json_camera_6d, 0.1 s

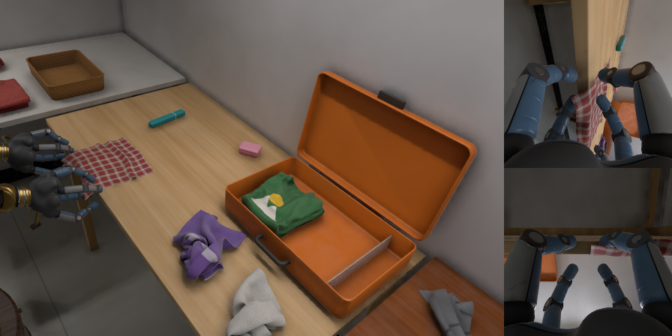R -503 76 1219, 69 -1 72, -18 -97 16, 60, tips 0 -40 179, 39 0 179, 0 39 179, -40 0 179. L -653 -52 1362, 69 -1 72, -18 -97 15, 53, tips 0 37 178, 36 0 177, 0 -36 177, -35 0 178. Base. Camera 850, 8 -79 -61
{"right": {"position": [-0.503, 0.076, 1.219], "rotation": [-0.699, 0.239, 0.674, -0.182, -0.971, 0.155], "gripper": 0.060, "thumb": [0.000, -0.040, 0.179], "index": [0.039, 0.000, 0.179], "middle": [0.000, 0.039, 0.179], "ring": [-0.040, 0.000, 0.179]}, "left": {"position": [-0.653, -0.052, 1.362], "rotation": [-0.700, 0.235, 0.674, -0.177, -0.972, 0.154], "gripper": 0.053, "thumb": [0.000, 0.037, 0.178], "index": [0.036, 0.000, 0.177], "middle": [0.000, -0.036, 0.177], "ring": [-0.035, 0.000, 0.178]}, "base": [0.000, 0.000, 0.000]}

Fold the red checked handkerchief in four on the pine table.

{"right": {"position": [-0.506, 0.074, 1.217], "rotation": [-0.700, 0.240, 0.672, -0.184, -0.971, 0.156], "gripper": 0.051, "thumb": [0.000, -0.034, 0.179], "index": [0.034, 0.000, 0.179], "middle": [0.000, 0.035, 0.179], "ring": [-0.035, 0.000, 0.179]}, "left": {"position": [-0.654, -0.051, 1.360], "rotation": [-0.700, 0.235, 0.674, -0.178, -0.972, 0.154], "gripper": 0.048, "thumb": [0.000, 0.035, 0.179], "index": [0.034, 0.000, 0.179], "middle": [0.000, -0.034, 0.179], "ring": [-0.032, 0.000, 0.179]}, "base": [0.000, 0.000, 0.000]}
